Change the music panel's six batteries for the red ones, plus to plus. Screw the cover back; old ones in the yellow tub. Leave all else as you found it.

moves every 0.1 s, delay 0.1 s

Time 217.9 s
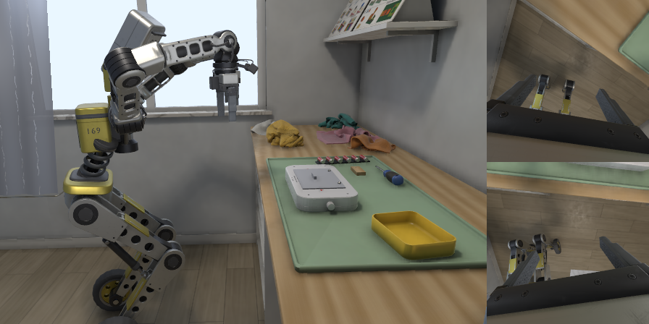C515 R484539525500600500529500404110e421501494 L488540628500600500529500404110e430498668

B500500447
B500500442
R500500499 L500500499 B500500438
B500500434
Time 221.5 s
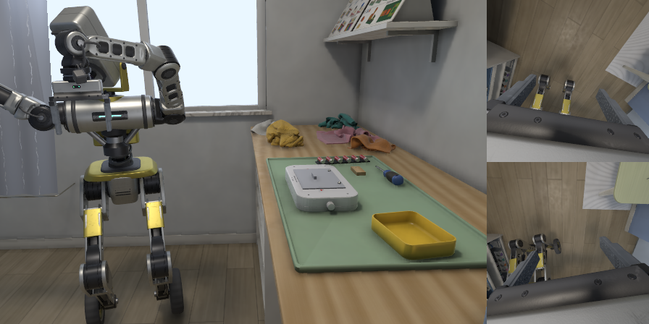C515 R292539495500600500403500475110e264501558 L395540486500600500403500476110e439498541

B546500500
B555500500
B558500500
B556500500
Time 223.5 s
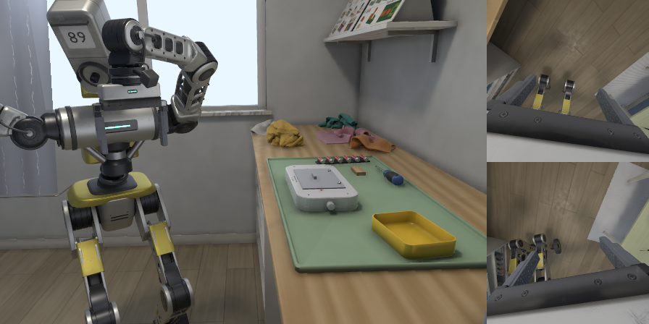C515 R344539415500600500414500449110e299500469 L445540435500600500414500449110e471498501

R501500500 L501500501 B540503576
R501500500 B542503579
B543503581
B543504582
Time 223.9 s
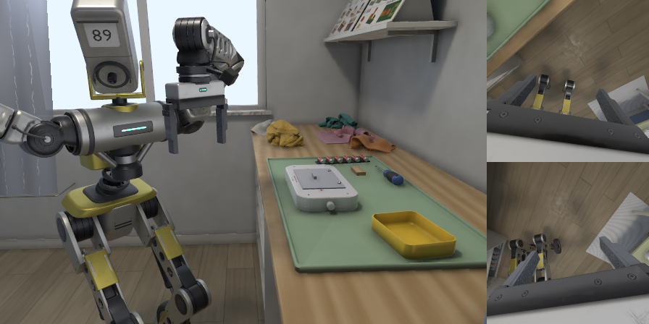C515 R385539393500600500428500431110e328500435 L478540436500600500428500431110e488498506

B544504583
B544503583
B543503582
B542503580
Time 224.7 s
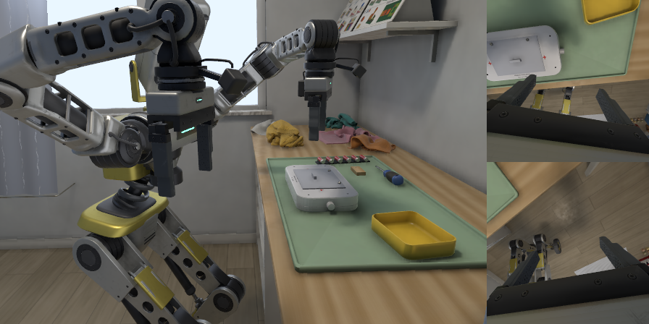C515 R481540379500600500469500405110e411500390 L543540462500600500469500405110e519498529

B532502561
L500500499 B529501555
B526501549
R499500499 L499500499 B522501543
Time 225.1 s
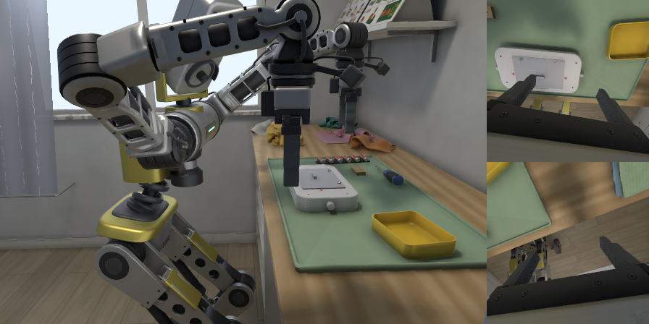C515 R518539387500600500487500401110e448500385 L563540480500600500487500401110e527498541

B519501535
B515500528
B511500520
R499500500 B506500513
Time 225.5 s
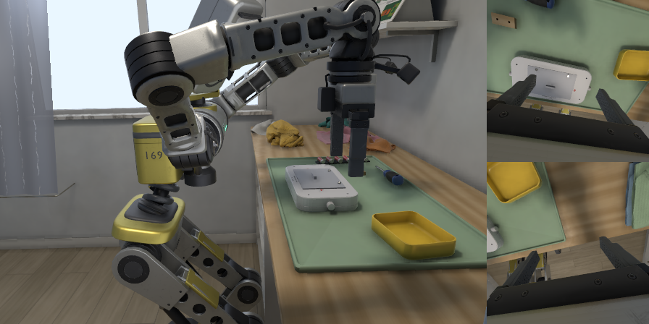C515 R539539395500600500498500400110e469500384 L574540492500600500498500400110e531498548

R498500500 L499500499
hold
hold
hold
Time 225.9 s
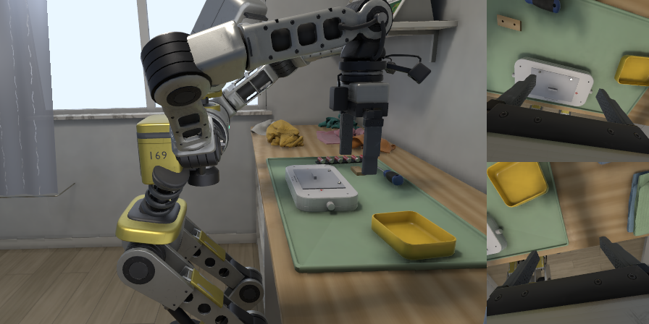C515 R542539397500600500501500400110e473500384 L575540494500600500501500400110e531498550

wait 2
R499500499
R497501498501500500500
R496502497503500499500
R495502496504500499500e492507496
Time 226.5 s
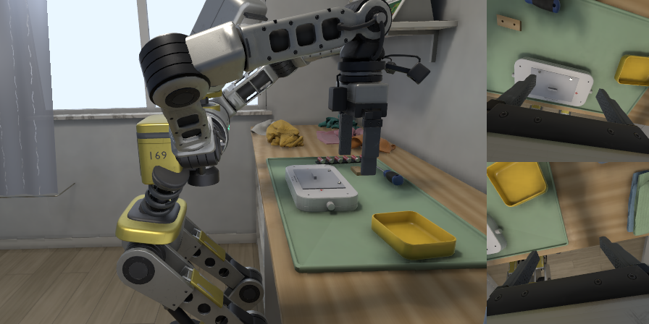C515 R542540396500600500501500400110e472501384 L575540494500600500501500400110e531498550

R493503495504499499500e490507496
R492504496505499498500e489510495
R492506496507498498500e489514493
R492507496508497498500e489516493
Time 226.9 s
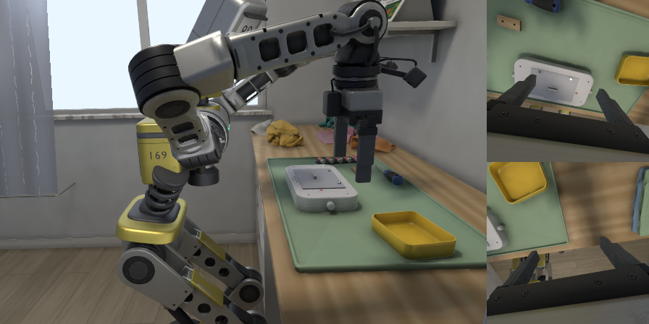C515 R539541394502600507502507400110e469505382 L575540494500600500501500400110e531498550

R492509498508497497500e489519492
R493510500509496497500e490521492
R494511502510494497500
R496511505510493496500
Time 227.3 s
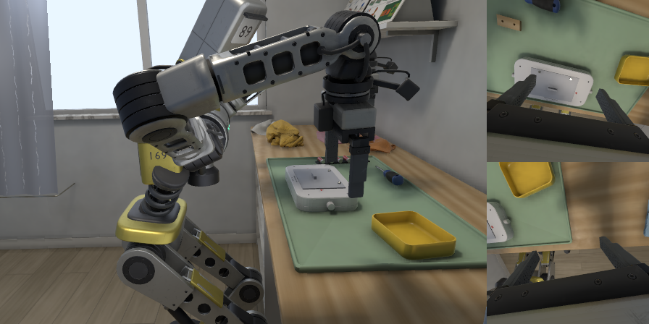C515 R536545393505598521507520402110e464513378 L575540494500600500501500400110e531498550

R497511508510491496500e497526492
R500511511510490496500e502527492
R502511514510488495500e504526493
R504509517509487495500e507524494
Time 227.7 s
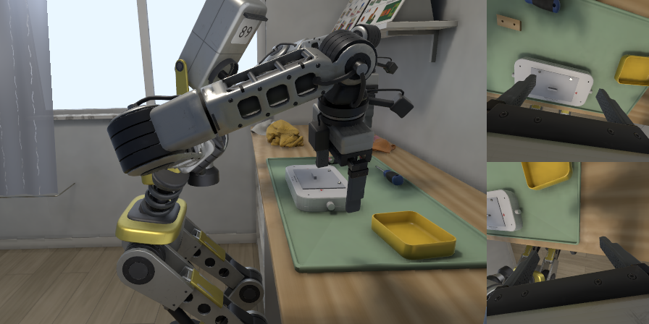C515 R535550397507592538524536410110e464527374 L575540494500600500501500400110e531498550

R506507520509486495500e514525494
R507505522508484495500e516523495
R507502524507483494500e518517496
R507500525506483494500e520513497
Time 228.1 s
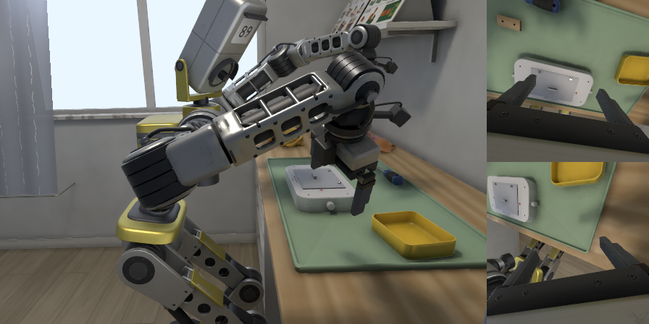C515 R537553405504586550543544421110e468535372 L575540494500600500501500400110e531498550

R508498526504483494500
R507497526503483495500
R506495525502483495500e522504501 Le500500500
R505494524501484494500
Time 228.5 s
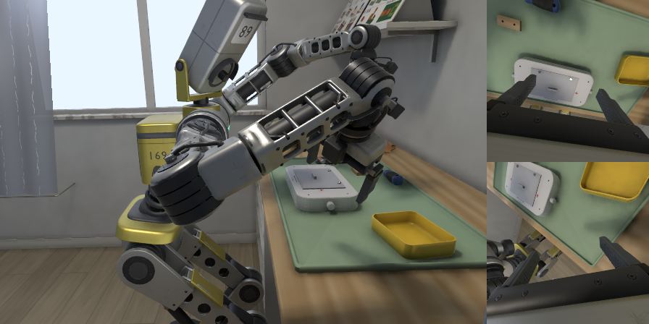C515 R539552416497583556565544438110e478540372 L575540494500600500501500400110e531498550

R504492525500483494500
R503492522499484495500e520494503 Le500500500
R501493518498487495500e516490504
R500492516498488496500e513492503
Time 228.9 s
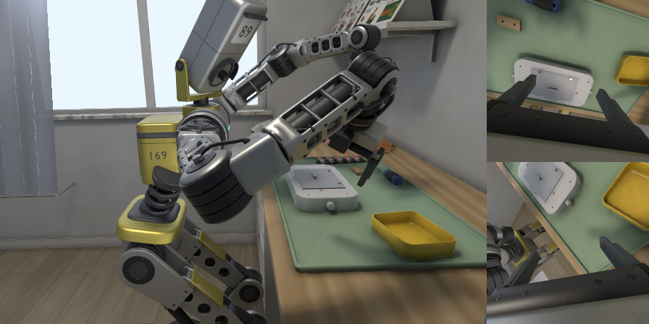C515 R541550426490583555581539456110e487539374 L575540494500600500501500400110e531498550

R500494514498489497500e514491504
R501495511498491497500e510492503
R500495510497492497500e509492503
R499495508497494498500e508492503
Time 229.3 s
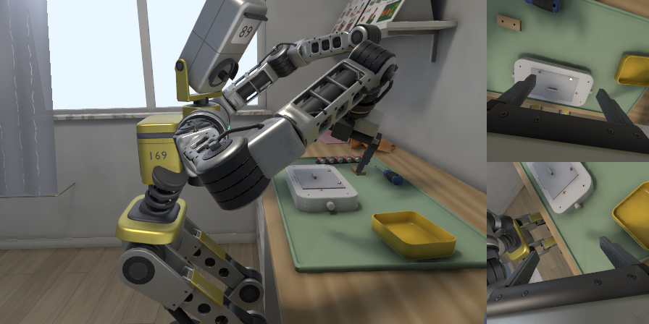C515 R541547432486585550589533469110e493535375 L575540494500600500501500400110e531498550

R499496506498495498500e505494502
R500498504e502496501
R500499502500498499500
R500500500500499500500
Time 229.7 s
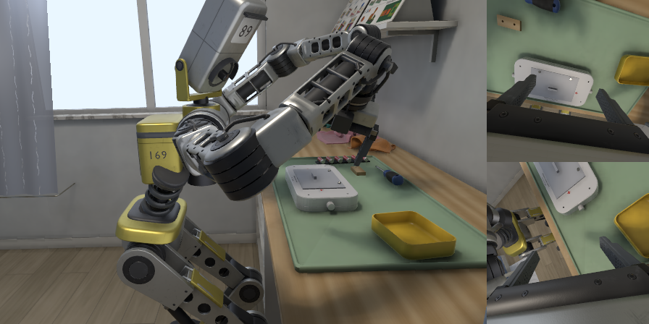C515 R540545435485587547592529475110e495532376 L575540494500600500501500400110e531498550

hold
R500500500
hold
R501500501500500500460 L501501501500499500460
R508501507497500499460 L507506508500494500460
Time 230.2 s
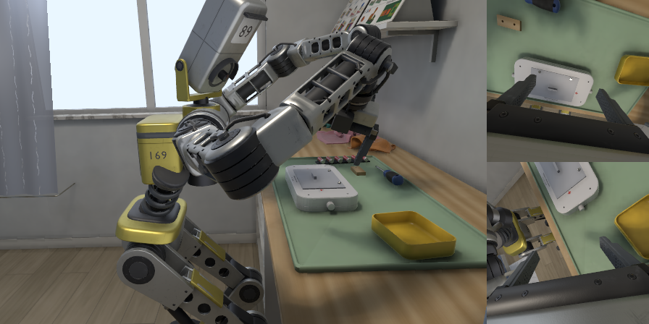C515 R540545435484587546593529476110e495532376 L575540494500600500501500400110e531498550

R517503516494500498460 L515513518499486499460
R526505525490499497482 L526522529498472498470
R533506530486499495500 L533528536497459498500e506507525
R536506532482499494500 L535529539496451498500e505507523
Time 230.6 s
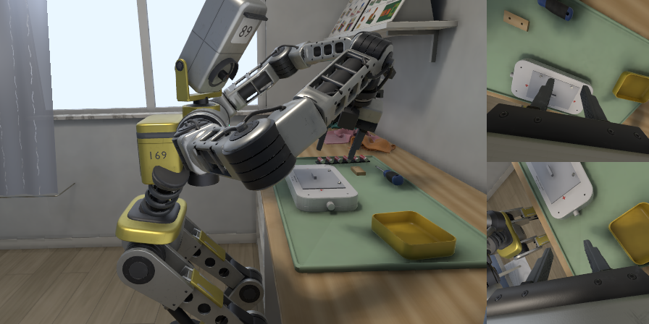C515 R547546442487591539594524475052e504529380 L581546501502600499524499403042e533500556

R536505532481499494500 L534528538496448498500e505508521
R536505532482499494500 L534529538495448499500e506511519
R535506531484499494500 L535530538494449499500e509518519
R529504525488499496500 L536533533495455499500e512525512
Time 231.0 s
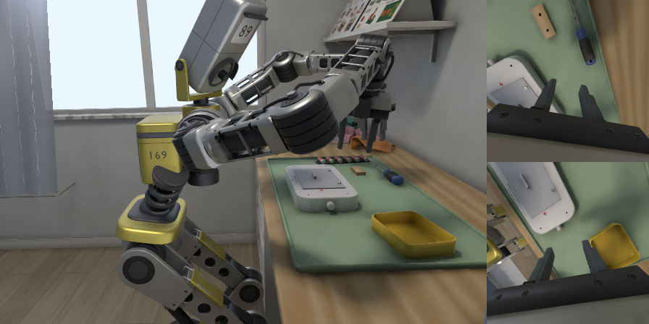C515 R562549456495599513596508472052e523520396 L596559519506600496584493446042e535504565

R521502519492499497500e515486527 L537535525496463499500
R511501510e506489515 L530531513497478500500
L521524504499492500500
L512514499500499499500
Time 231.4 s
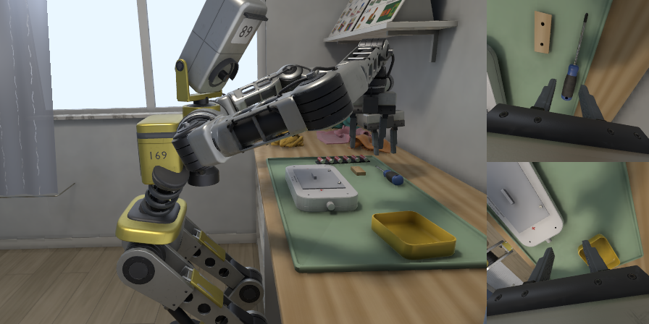C515 R571550465500600500596500473052e530515409 L610573530509599493600490498042e541515566

R500500499
R500500500
hold
hold
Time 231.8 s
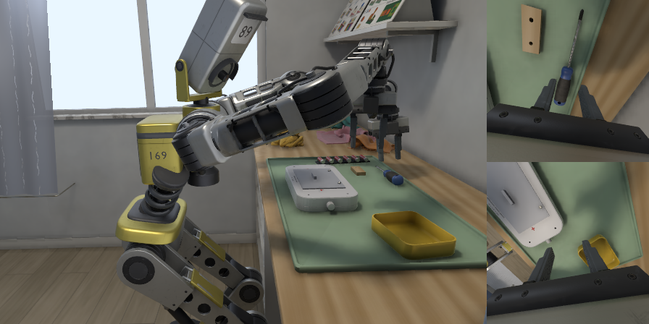C515 R571550465500600500596500473052e530515409 L613577530510599493599490499042e542519564

L500510500
L500521499
L500527498
L500525498
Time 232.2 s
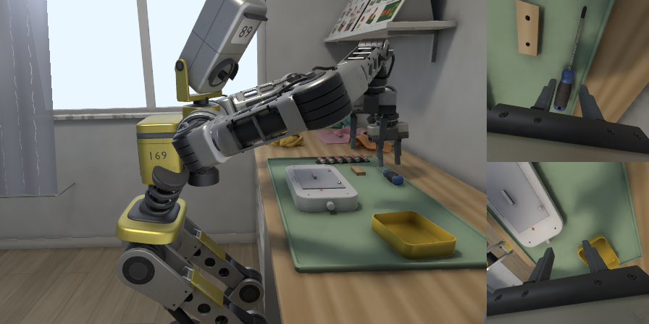C515 R571550465500600500596500473052e530515409 L613582530510599493599490498042e543521564

L501520499
L501514499
L501507499
L500502500500501500460
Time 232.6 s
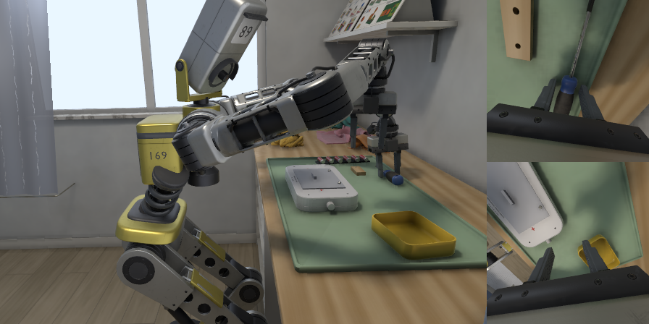C515 R571550465500600500596500473052e530515409 L614590529510599493599490498042e544525564

L500500500500501500460
L500500500500500500473
hold
L500498500
L499487501
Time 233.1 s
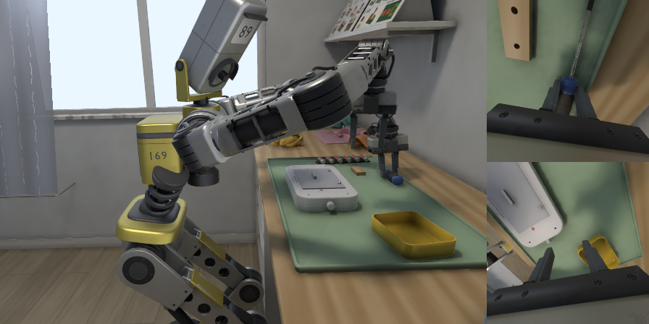C515 R571550465500600500596500473052e530515409 L614590529510599493599490498027e544526564

L497475501500502499500
L495470500501513495500
L493471498503526490500
L493475497505535487500
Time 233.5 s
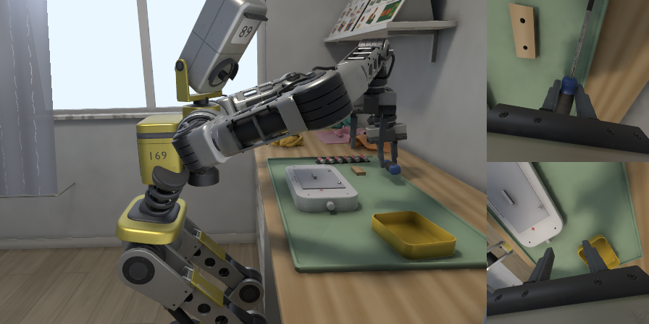C515 R571550465500600500596500473052e530515409 L612581529515599493598485484027e542520567

L492480496507540485500
L493484495509541484500
L493485495510540484500e488486520
L493486494512539483500
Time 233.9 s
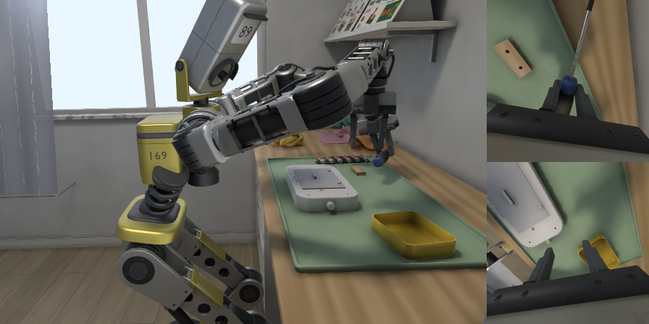C515 R571550465500600500596500473052e530515409 L609572527532594491566471431027e537513577

L493487495514538483500
L494488495517538483500
L494488495518537482500e490489510
L494488494520536482500
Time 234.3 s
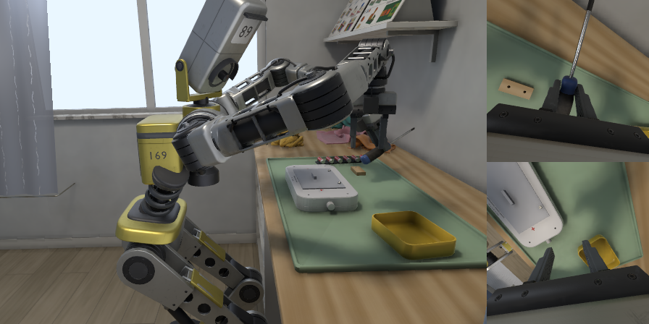C515 R571550465500600500596500473052e530515409 L606567525549586489509482402027e532508584

L493488494522534481500
L494489494523533481500
L494489494524532481500e491488503
L494490495526530481500e491486499
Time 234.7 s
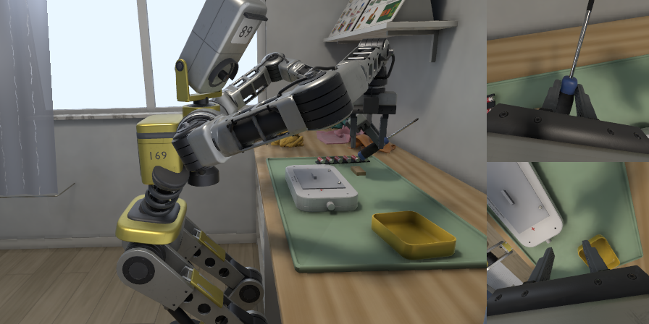C515 R571550465500600500596500473052e530515409 L604561522565574486459520411027e528504587

L493490494528529481500e491486497
L493490493530527480500e494491498
L493489493531526480500e497497500
L493489493531524480500
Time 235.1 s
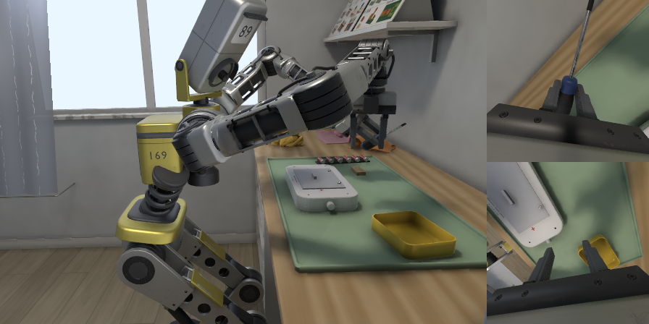C515 R571550465500600500596500473052e530515409 L601557519578560485440566454027e525498587

L493490493532522480500e498495496
L492490492534521479500e499495493
L492490492535519479500e500496493
L491490492536517479500e501496490
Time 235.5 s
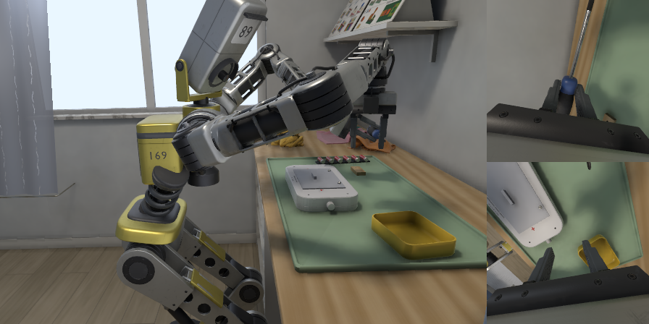C515 R571550465500600500596500473052e530515409 L597553516588544484458590514027e524496585

R501499502 L491491491536515479500e503498490
R503496509 L491490491537513479500e503497487
R506491518 L490491490538511479500e502495483
R508486526 L489491489538509479500e503496480
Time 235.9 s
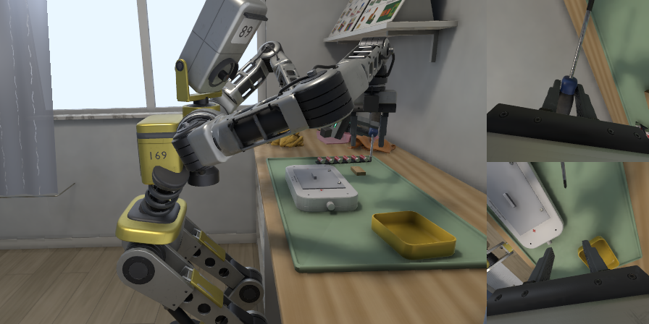C515 R572549468500600500596500473052e531514410 L594548512595525483493573568027e525495580

R509484530e507481532 L488491488538507479500e502494476
R510483532e506480535 L487491487539505479500e502494472
R510483531e507487535 L484491484537503480500e498491465
R509487526e506493530 L484493483526501486500
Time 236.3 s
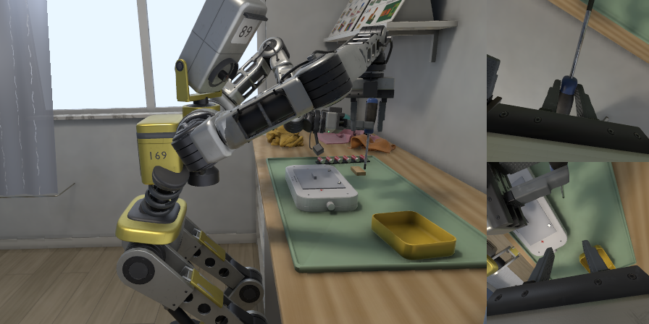C515 R576541481500600500596500473052e534508423 L588545506598507483515521597027e526493570

R506490519500500500500 L485495484513500493500
R503494510 L491497490505500497500
hold
L500500500500501500500
